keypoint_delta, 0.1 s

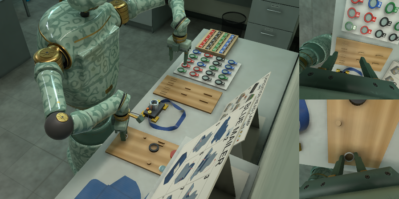R -130 1026 876, 0 100 0, -11 1 -99, 31. L 131 897 1263, 0 100 0, 86 0 -50, 68. Base. Camera 1049, -1 68 73, 100 2 0

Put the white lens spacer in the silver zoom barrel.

R501496500498500492500500510 L500500500 B500500500
